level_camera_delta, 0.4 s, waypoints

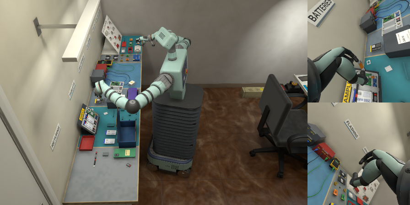R -143 1181 2148, -53 83 19, -84 -55 5, 19, tips 14 17 91, 14 61 92, 6 37 62. L -414 1258 1466, -1 100 -1, 64 0 -77, 21, tips 14 -16 91, 14 -61 92, 5 -38 53. Base. Camera 1450, 0 66 75, 100 0 0

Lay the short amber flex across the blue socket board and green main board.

R502500500501499500501t501499500i500500500m500500500 L502498500500501500485t500497499i501505499m500500500 B498419429
